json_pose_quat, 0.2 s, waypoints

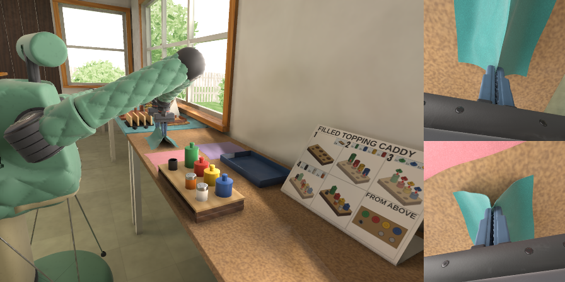R 609 183 862, 0 0 -100, -100 7 0, 2. L 624 382 862, 0 0 -100, -100 7 0, 2. Base. Camera 216 -1124 1235, 46 84 -29, 89 -46 5
{"right": {"position": [0.609, 0.183, 0.862], "rotation": [0.000, -0.682, 0.731, -0.002], "gripper": 0.002}, "left": {"position": [0.624, 0.382, 0.862], "rotation": [0.001, 0.680, -0.733, -0.001], "gripper": 0.002}, "base": [0.000, 0.000, 0.000]}

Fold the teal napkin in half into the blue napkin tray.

{"right": {"position": [0.609, 0.183, 0.878], "gripper": 0.003}, "left": {"position": [0.624, 0.383, 0.878], "gripper": 0.001}}
